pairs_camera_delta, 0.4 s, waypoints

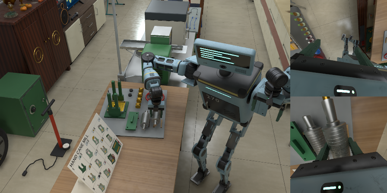R 79 136 1934, 2 78 62, 99 4 -9, 59. L 579 81 1320, 3 79 62, -76 -38 53, 110. Base. Camera 1390, -3 -79 -62

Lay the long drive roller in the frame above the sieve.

R: position x=-109 y=-92 z=-33 rotation rx=+1.0 ry=-6.5 rz=+8.8 grip=-14 | L: position x=+1 y=+0 z=+0 | base forward=+0 left=+0 turn_left=+0.0
